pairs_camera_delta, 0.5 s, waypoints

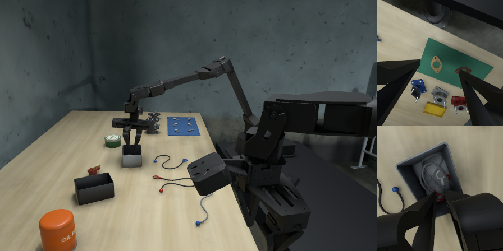R -213 81 1019, -12 95 30, -99 -9 -10, 13. L 108 171 418, -4 93 36, 23 36 -91, 66. Camera 466, 4 -95 -32

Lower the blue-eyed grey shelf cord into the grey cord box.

R: position x=+0 y=-24 z=-9 rotation rx=-0.4 ry=-0.5 rz=+1.2 grip=+9 | L: position x=+0 y=+0 z=+0
